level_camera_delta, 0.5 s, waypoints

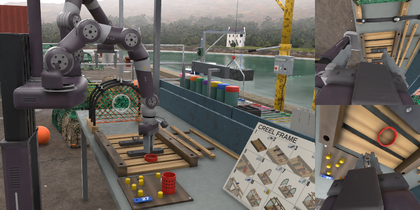R -29 496 1353, 0 100 -1, 49 1 87, 21. L -291 173 1837, 0 100 0, 99 0 10, 94. Base. Camera 591, 0 21 98, 100 -2 0

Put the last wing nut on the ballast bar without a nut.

R489509598501431501480 L500500500500500500500 B500500500
